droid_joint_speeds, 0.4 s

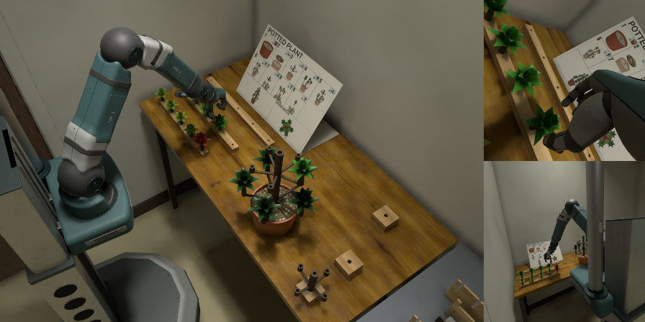R joints -25 33 113 -4 -10, 560 245 860, 6 -9 -99, 84 55 0, 34, tips 15 13 124, 15 80 125, 6 43 74. Torso joints 598. Base. Camera 104 -806 1976, 29 56 -77, 88 -47 0

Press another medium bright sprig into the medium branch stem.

[0.00, 0.15, -0.02, -0.13, 0.00, 0.65, 0.000, 0.000, 0.000, 0.000, 0.000, 0.000, 0.000, 0.000, 0.000, 0.000, 0.000, 0.000, 0.000]
